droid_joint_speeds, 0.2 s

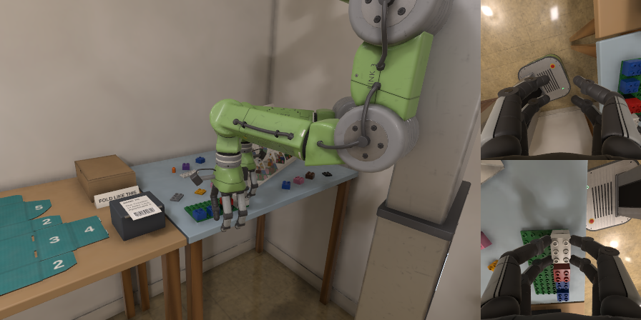R joints -34 -10 27 75 144 112 11, 379 4 49, 0 0 -100, -97 24 0, 25, tips 19 -21 145, 18 20 146, -18 21 145, -18 -20 146. L joints 0 -52 39 104 144 111 -60, 253 197 88, 0 0 -100, 91 -41 0, 36, tips 19 26 147, 18 -26 146, -18 -26 146, -18 26 147. Torso joints 837. Base. Camera -177 641 467, 62 -71 -34, -74 -67 3

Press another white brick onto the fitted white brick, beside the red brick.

[0.00, 0.06, -0.07, -0.07, 0.06, -0.11, 0.05, 0.92, 0.000, 0.000, 0.000, 0.000, 0.000, 0.000, 0.000, 0.000, 0.000, 0.000, 0.000, 0.000, 0.01, 0.01, 0.00, -0.01, 0.00, 0.01, -0.01, 0.71, 0.000, 0.000, 0.000, 0.000, 0.000, 0.000, 0.000, 0.000, 0.000, 0.000, 0.000, 0.000, -0.001, 0.000, 0.000, 0.00]
